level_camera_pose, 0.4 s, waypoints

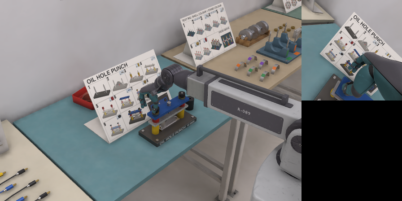R -8 880 1230, 0 100 0, -73 0 68, 44, tips 16 15 123, 24 73 123, 6 73 123, -8 32 78, -18 32 70. Base. Camera 1858, 0 57 82, 100 0 0
R498720558500600500427500568044t500500500i500500500m500500500r500500500l500500500 B500500500

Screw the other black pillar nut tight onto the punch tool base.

R496720563500600500423500564030t498512498r500500499l501500500
